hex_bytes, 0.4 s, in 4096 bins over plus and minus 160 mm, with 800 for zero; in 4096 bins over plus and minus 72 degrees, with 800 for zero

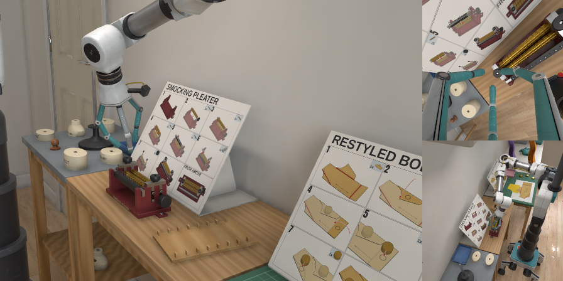R -216 363 1201, 11 92 37, -61 36 -71, 38, tips 0 -25 199, 23 12 199, -22 13 199. Camera 500, 1 28 96, 100 -3 0

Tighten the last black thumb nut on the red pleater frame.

7FD8025378AD7C08E1C6F800800800800800800800800800
